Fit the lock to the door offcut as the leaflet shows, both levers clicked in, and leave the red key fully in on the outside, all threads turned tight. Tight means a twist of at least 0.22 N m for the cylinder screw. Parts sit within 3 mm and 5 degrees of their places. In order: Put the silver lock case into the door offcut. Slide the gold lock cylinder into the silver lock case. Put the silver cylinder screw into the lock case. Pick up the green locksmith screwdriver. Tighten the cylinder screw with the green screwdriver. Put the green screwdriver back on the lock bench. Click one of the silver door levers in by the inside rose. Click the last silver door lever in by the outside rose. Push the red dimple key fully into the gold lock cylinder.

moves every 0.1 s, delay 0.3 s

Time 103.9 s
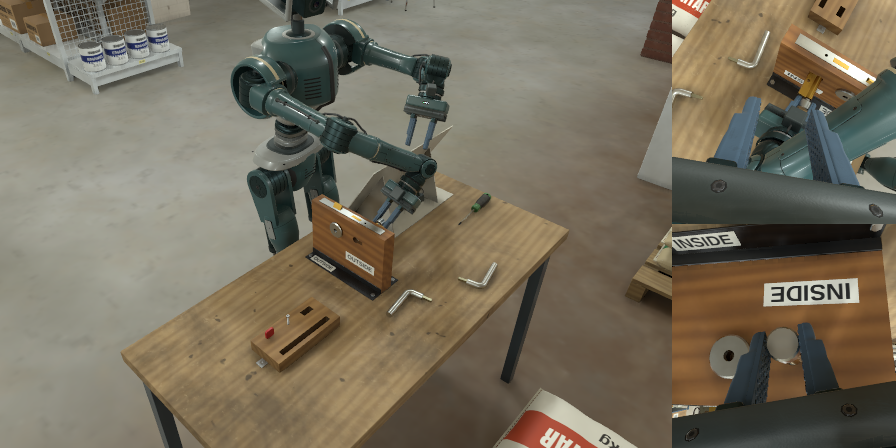C537 R537743581439566455571519432024e507672586 L560682587475582448410500544039e579667684

R501498497
R501499497
R500500498
R499500499
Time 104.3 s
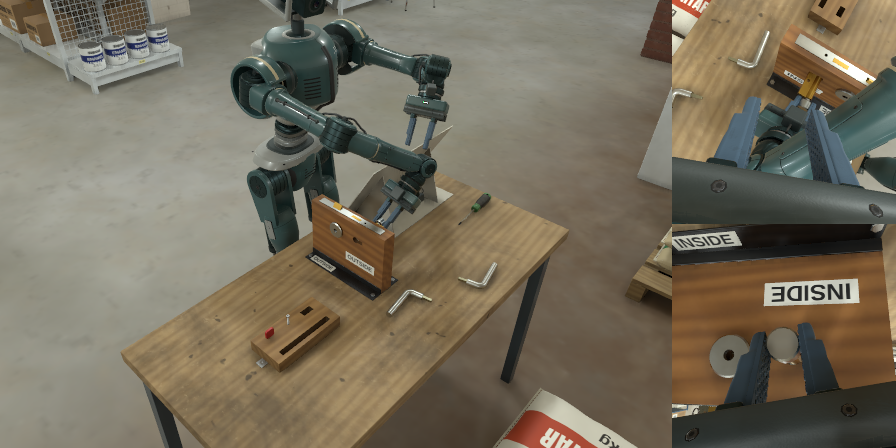C537 R538743581439566455571519432024e507673586 L560682587475582448410500544039e579667684

R498499499
R498498500
R498497499
hold
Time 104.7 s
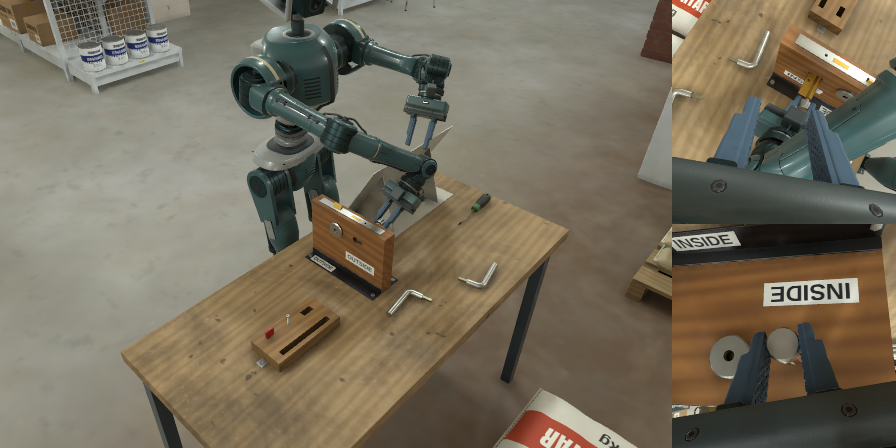C537 R537744581439565455571519432024e507673586 L560682587475582448410500544039e579667684

R499497497
R497498496
R496498494
R500499500499500500500
hold
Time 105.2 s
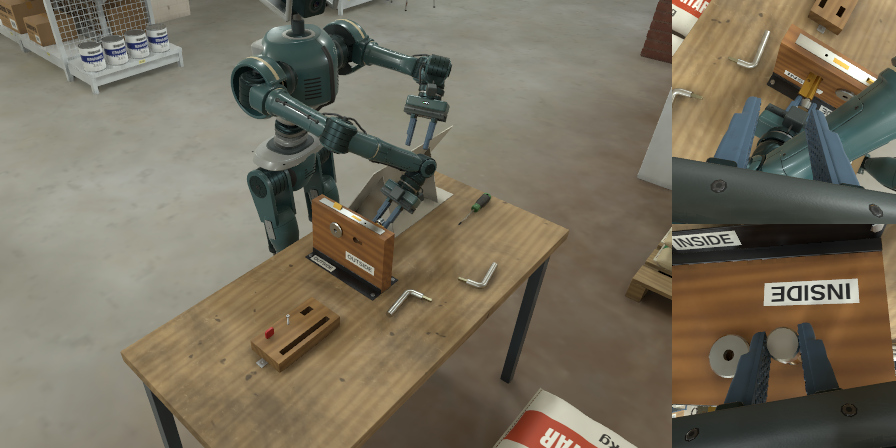C537 R537743581440566455571519433024e507672586 L560682587475582448410500544039e579667684

hold
R500499499498500500500
hold
hold
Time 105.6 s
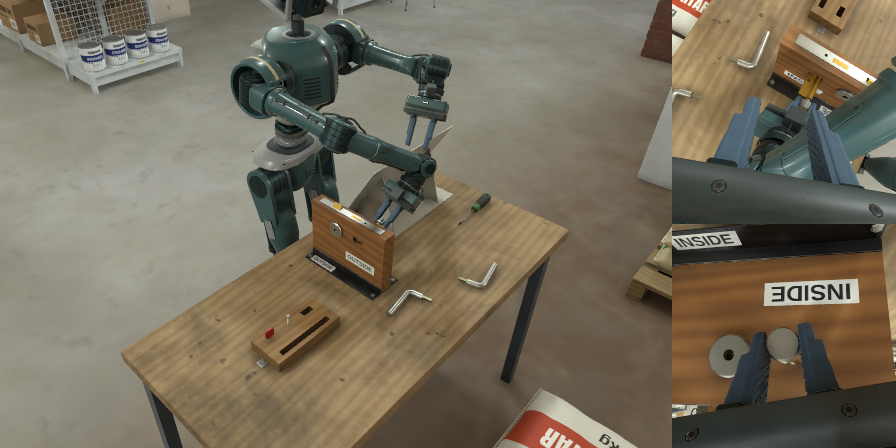C537 R537743581440566455571519433024e507672586 L559682586475582448410500544039e579667684

R501498499495500499500
R501498499493499499500
R501498500494499499500
hold
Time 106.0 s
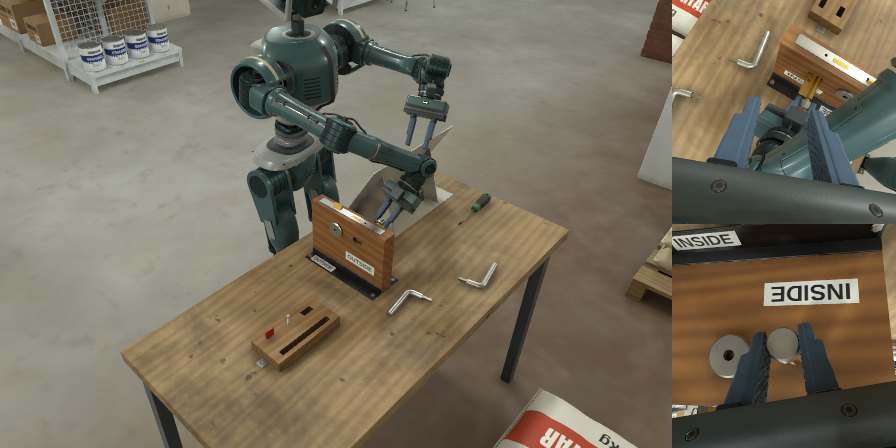C537 R537743581440565455571519432024e507673586 L560682587475582448410500544039e579667684

R501498500
hold
hold
R501498499
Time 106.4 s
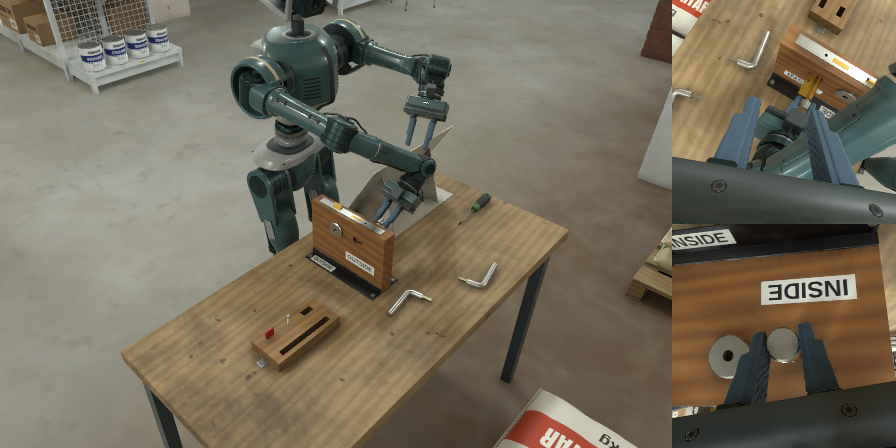C537 R537743581440563452571516432024e508673587 L560682587475582448410500544039e579667684

R500498499498500500500
R500498498
hold
R500499499
R499499499
R499498500
hold
R499497500
hold
R500496499
R501497499
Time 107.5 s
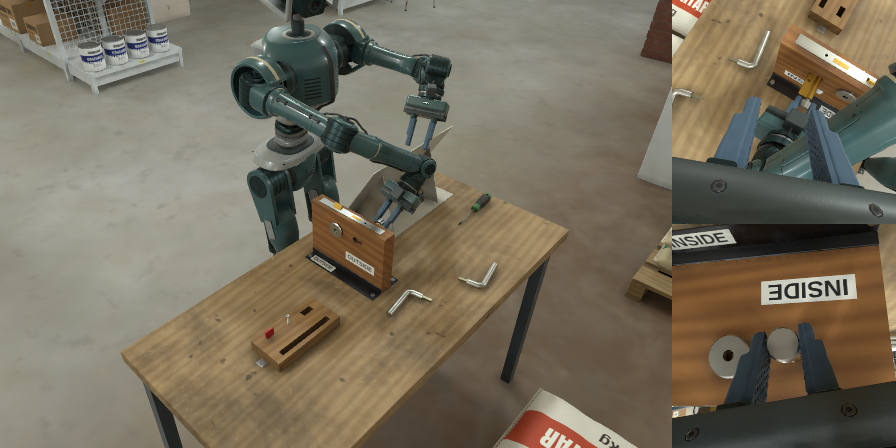C537 R537743581440563452572516432024e508673587 L560682586475582448410500544039e579667684

R502498498
hold
R501500498
R500501499
R499501500
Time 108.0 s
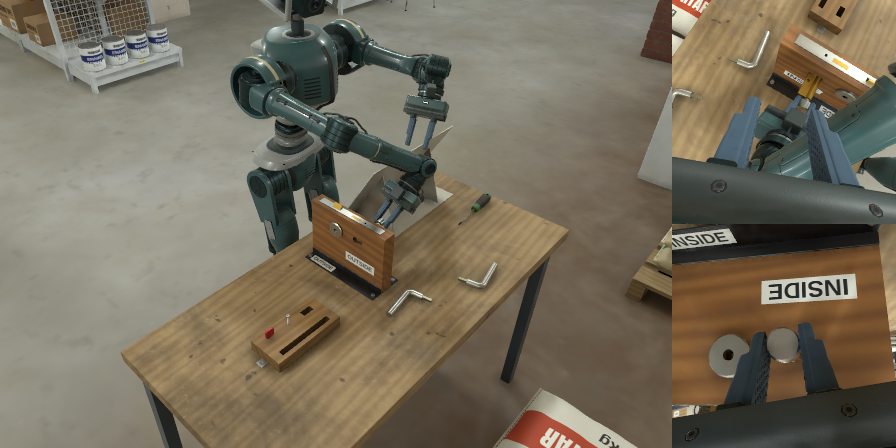C537 R538743581439563452571516431024e508673587 L559682587475582448410500544039e579667684

R499500501
R498499501
R498498502
R498497501
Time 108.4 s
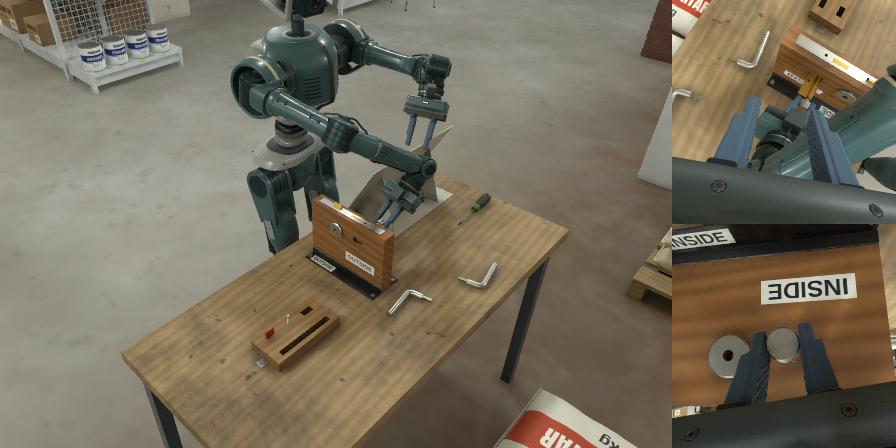C537 R537743581439563451571516432024e508673588 L560682587475582448410500544039e579667684

R499495500
R501495499
R502496498
R503498497
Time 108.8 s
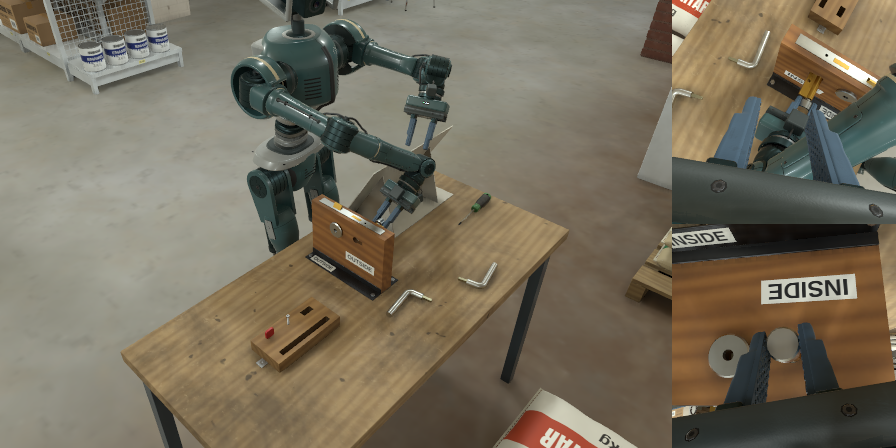C537 R537743581440563451572516433024e508672587 L560682586475582448410500544039e579667684

R503500497
R502501497
R500502499
R500501500499498499500
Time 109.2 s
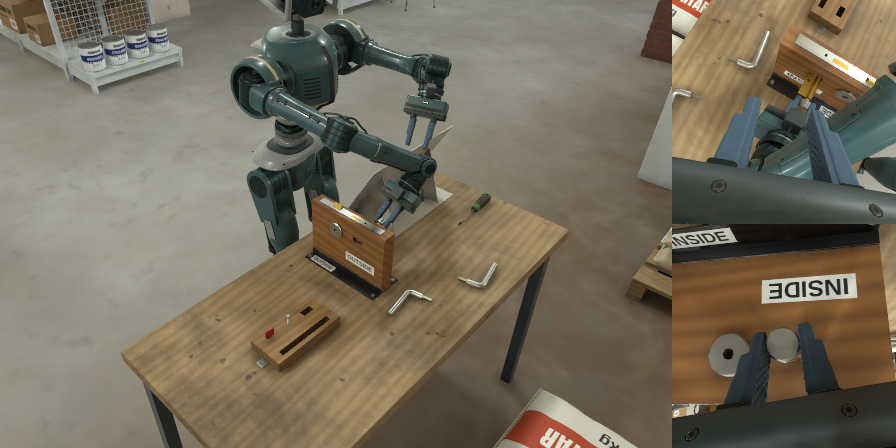C537 R538743581439563452571516431024e508673588 L559682587475582448410500544039e579667684

R500499500
R500499500500499498500
hold
R501499500
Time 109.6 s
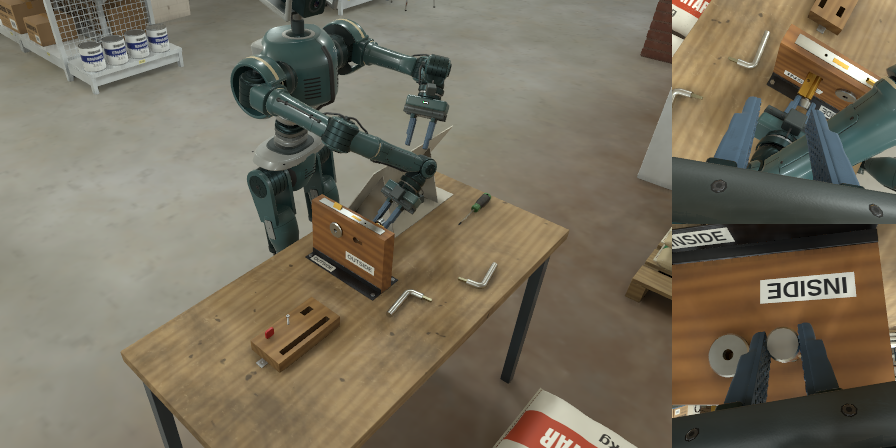C537 R538743581439562451571516432024e508673588 L560682587475582448410500544039e579667684

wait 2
R499499499
R498499498
R496499496
R495500495
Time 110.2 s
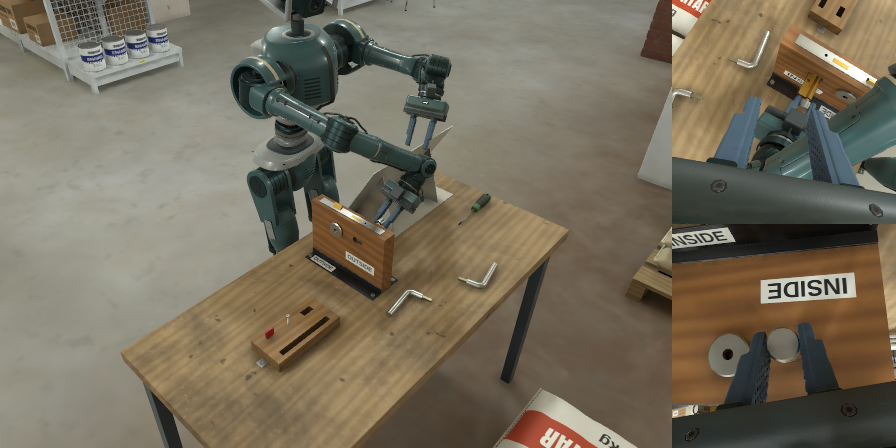C537 R538743581440563451572516432024e508673587 L560682587475582448410500544039e579667684

R500500500499500500500
hold
R500500500499500499500
hold
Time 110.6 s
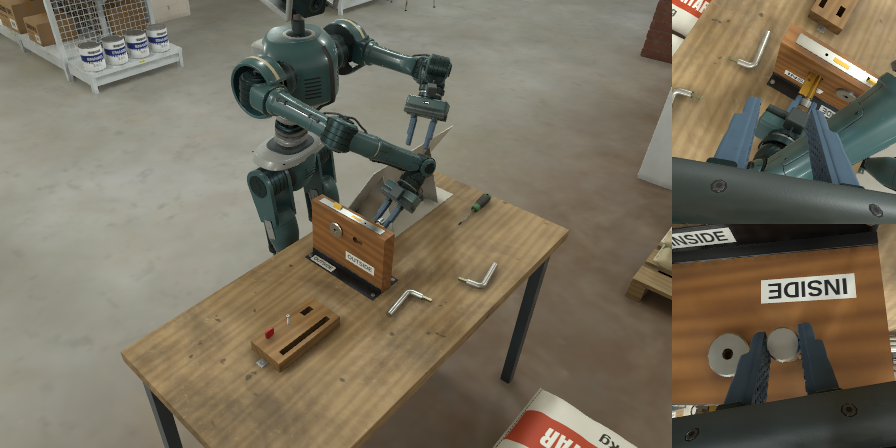C537 R538743581440563451572516432024e508672587 L560682587475582448410500544039e579667684

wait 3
R500499499498500498500
hold
R500498499
hold
R499498499
R499498500
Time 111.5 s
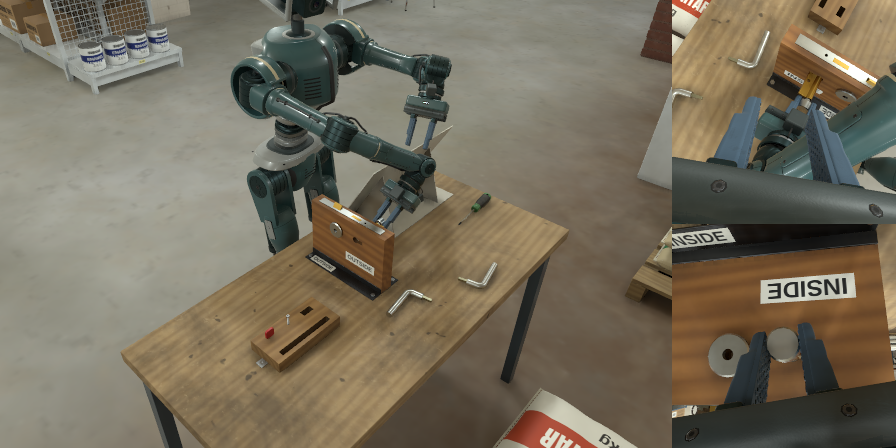C537 R537743581440563451572516432024e508672587 L560682587475582448410500544039e579667684

R499499500
R499500500
R499501499
R500500498
hold
R501499498
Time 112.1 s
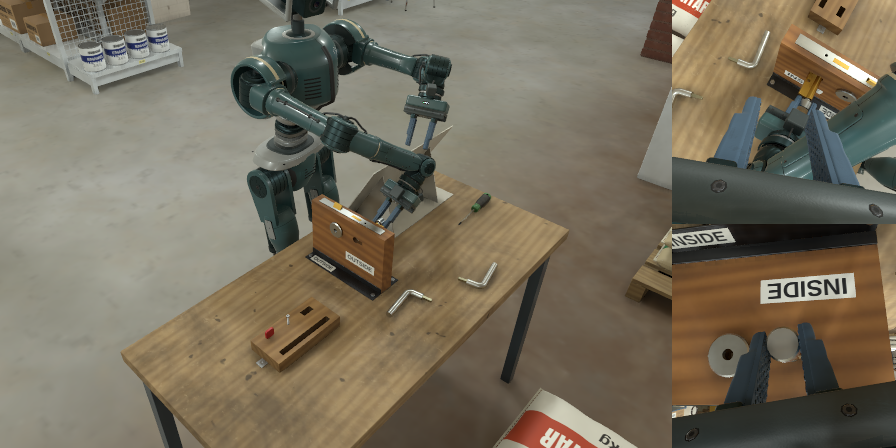C537 R537743581440563451572515432024e508672587 L560682587475582448410500544039e579667684

R500498498
R499497498
R498497499
R498498500
R498500500
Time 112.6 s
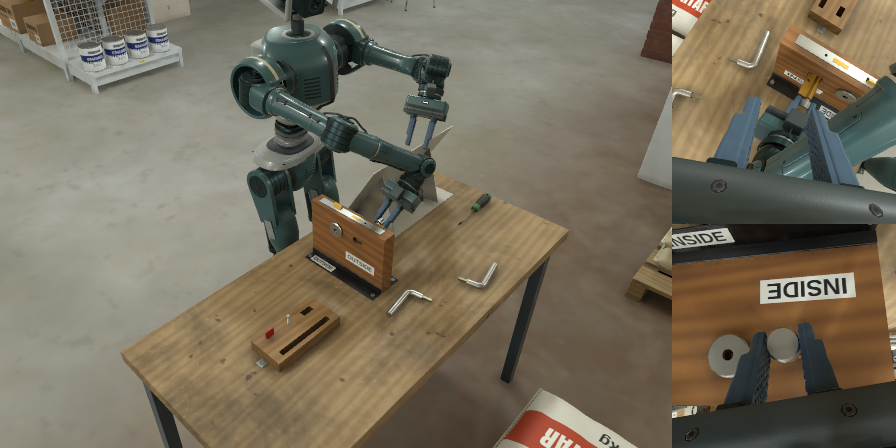C537 R537743581440563451572515432024e508672587 L560682587475582448410500544039e579667684

R498501500
R498501499
R498500497
R497500496
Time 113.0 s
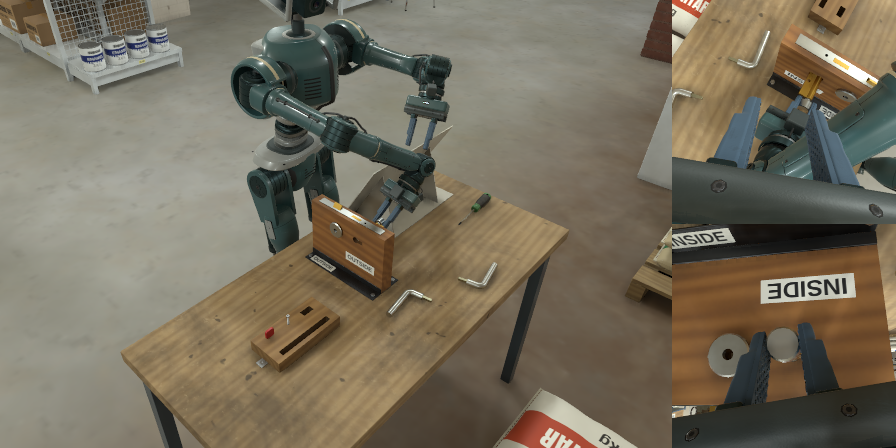C537 R537743581441564451572515433024e508672587 L560682587475582448410500544039e579667684

R495500494
R500500500500500500500
R500500500499500500500
hold
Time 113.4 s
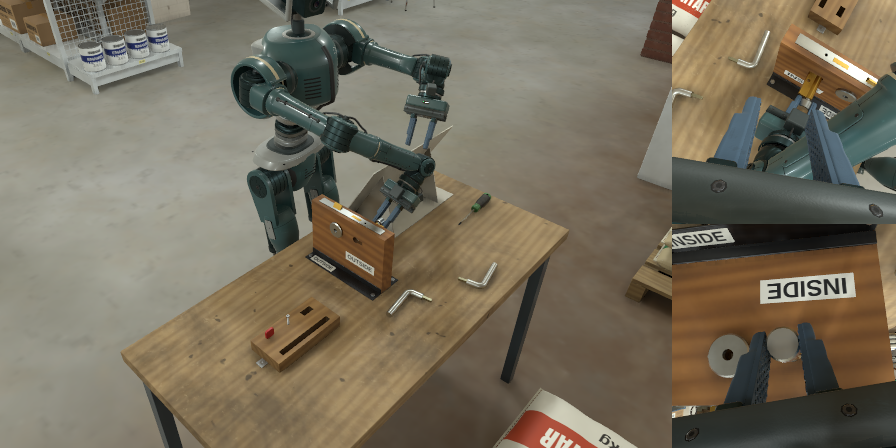C537 R537743581441564450572515433024e508672586 L560682587475582448410500543039e579667684

hold
hold
hold
R500499499495500501500
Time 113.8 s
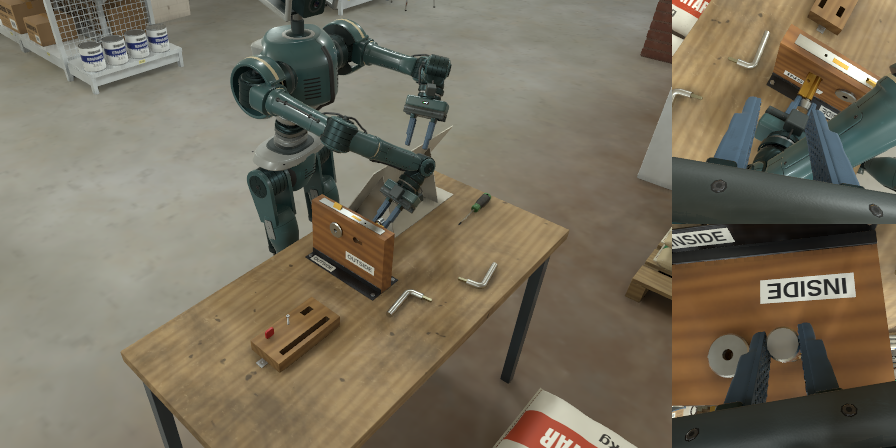C537 R537743581441563450572515432024e508672587 L560682587475582448410500544039e579667684

R501499499492499502500
R501498499493499502500
hold
hold
hold
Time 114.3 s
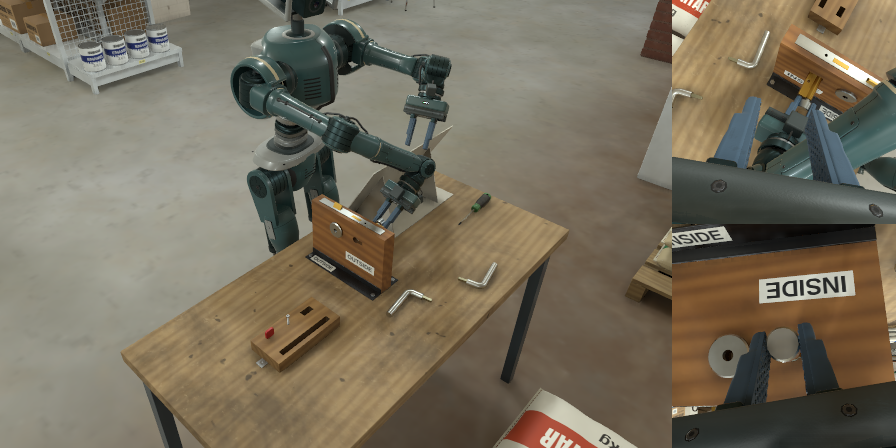C537 R537743581439559447572513432024e509674589 L560682587475582448410500544039e579667684

R500498499
hold
R500499499
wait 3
R499499500
hold
R499498500
R500497499
hold
R501497498
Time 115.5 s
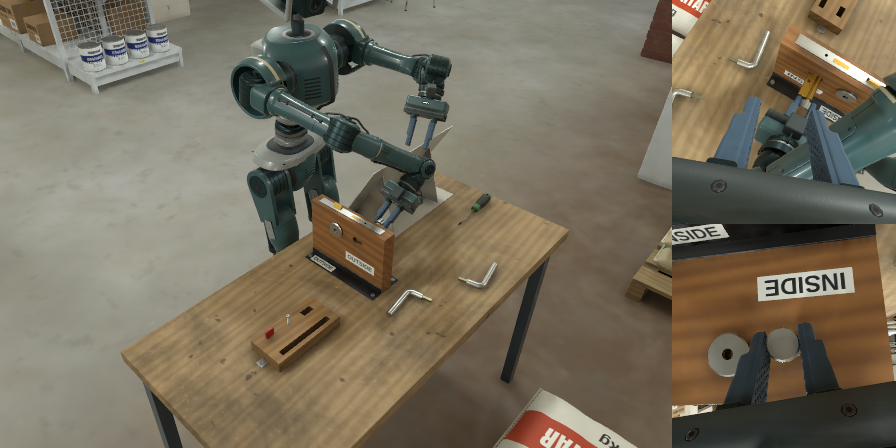C537 R537743581439558446572513432024e509674589 L560682587475582448410500544039e579667684

R501498498
R502499497498500499500
R501500498
R501501498
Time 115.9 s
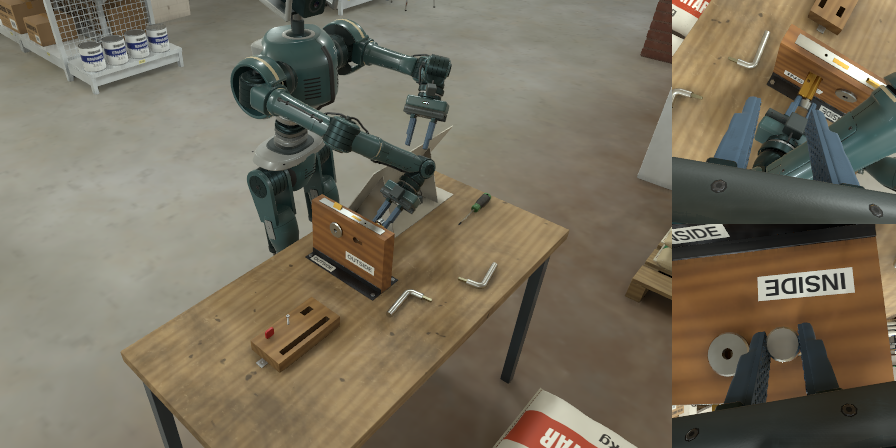C537 R537743581439559447572513432024e509674589 L560682587475582448410500544039e579667684

R500501499
R499501500
R498500501
R498499502
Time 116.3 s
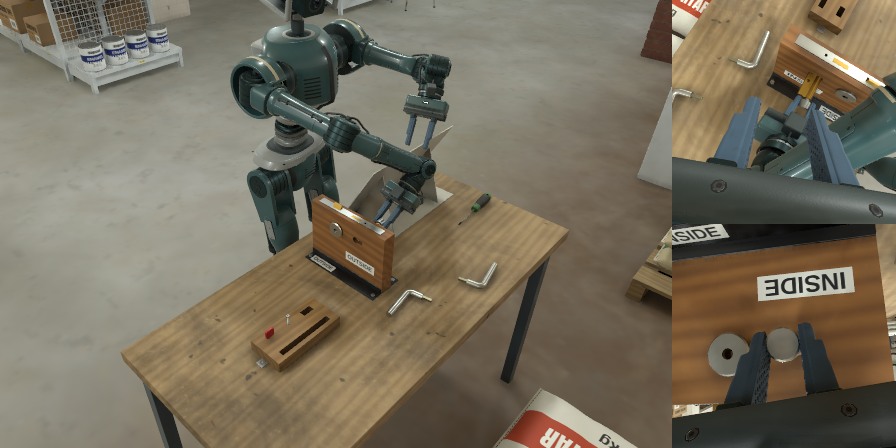C537 R538743581438558447571513431024e510674590 L560682587475582448410500544039e579667684

R498497501
R499496500
R501496499
R502497497
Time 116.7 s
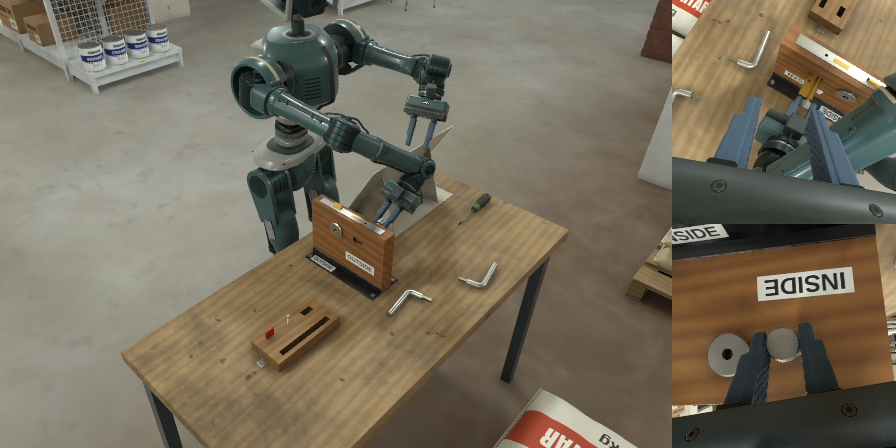C537 R537743581439558446572513432024e509673589 L560682586475582448410500544039e579667684

R503499497
R503501496
R502502497
R501504498
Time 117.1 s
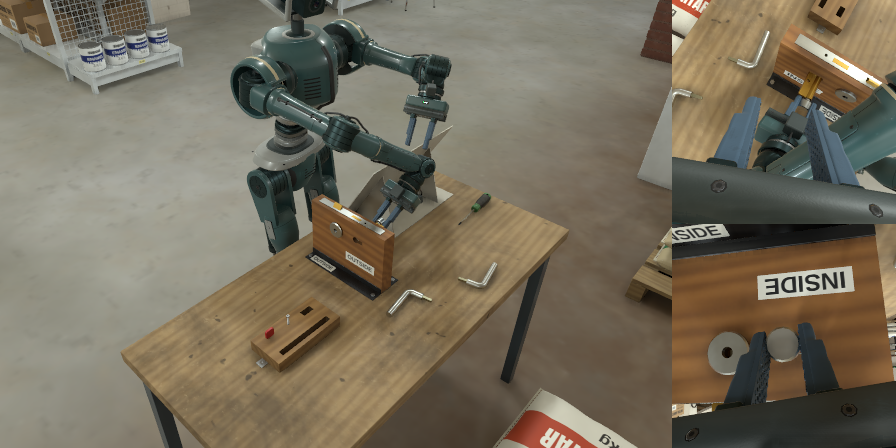C537 R538743581439559447572513432024e509673589 L559682587475582448410500544039e579667684

R499504500
R497503501
R497501502
R497499503
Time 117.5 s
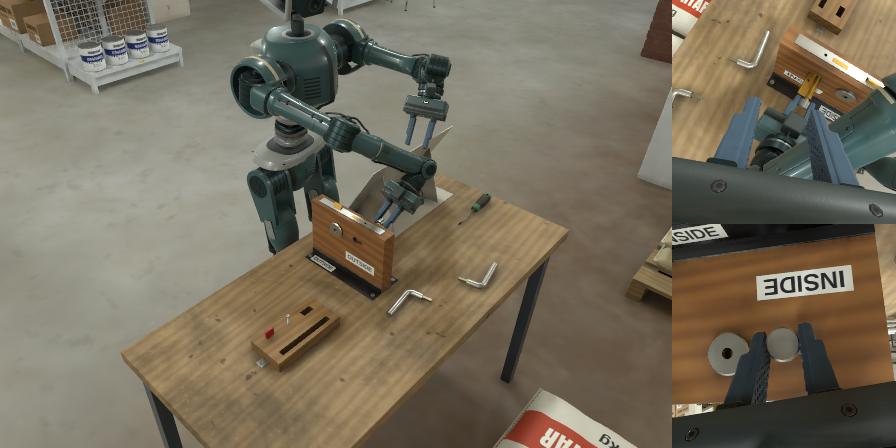C537 R538743581438558446571512431024e510674590 L559682587475582448410500544039e579667684

R498497502
R499496501
R500497499
R501499498498501500500
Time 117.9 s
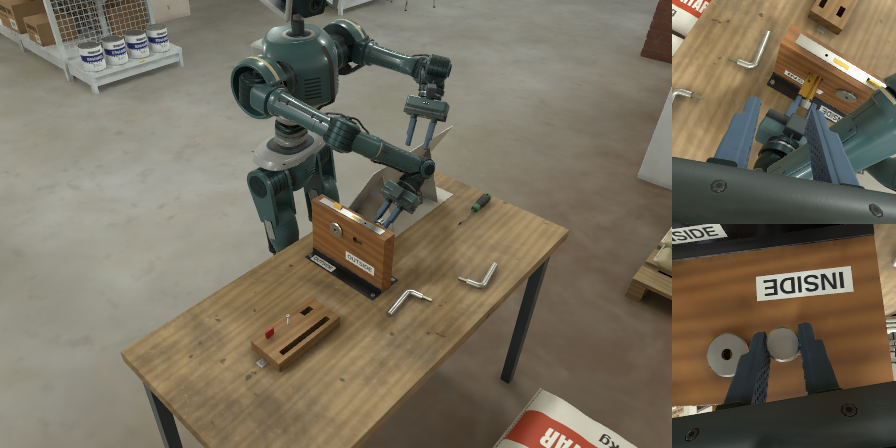C537 R537743581440558445573512433024e509673589 L560682586475582448410500544039e579667684

R501500498
hold
hold
hold
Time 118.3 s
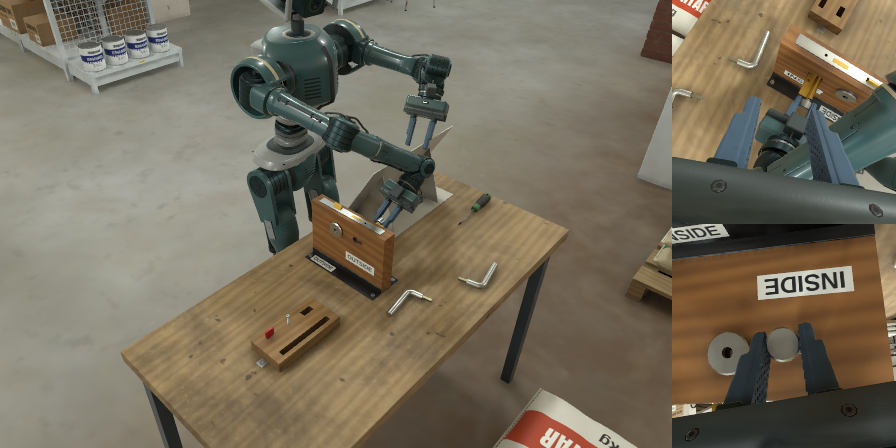C537 R537743581439559446572512432024e509673589 L560682587475582448410500544039e579667684

R498499497499499500500
R497499496
R496499494
R494500493
R500500499
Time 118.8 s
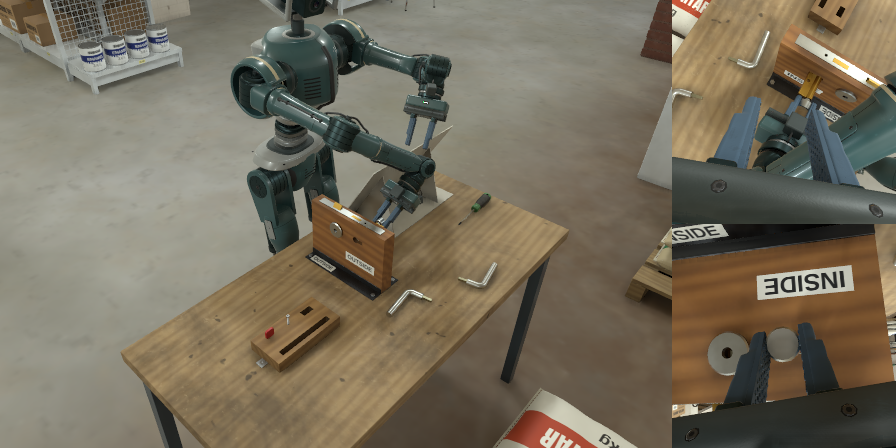C537 R537743581439559446572513432024e509673589 L560682587475582448410500544039e579667684

R500500499498500500500
hold
hold
hold
